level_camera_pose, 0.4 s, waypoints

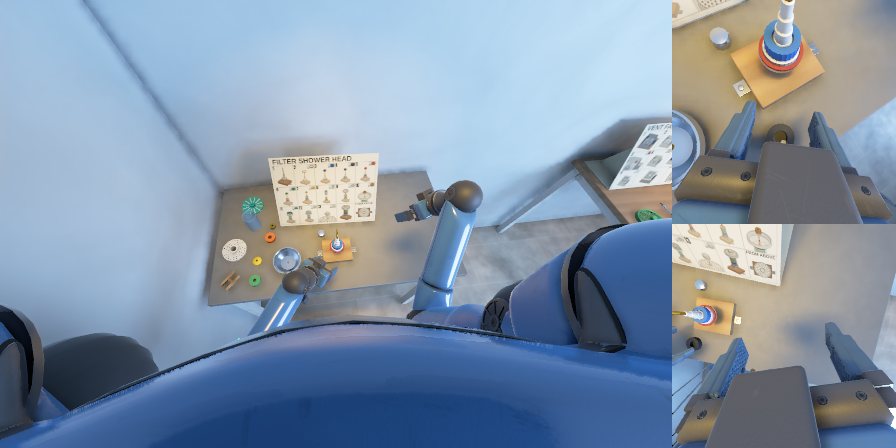R 246 630 395, -20 90 39, 89 0 45, 94. L -36 828 281, 35 79 51, 83 0 -56, 65. Base. Camera 905, 0 87 48, 100 0 0
R561657349480590539589500545094 L491707320535579551583500444065 B500500500

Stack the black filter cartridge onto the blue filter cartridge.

R562657349 L490710316535579551583500444065
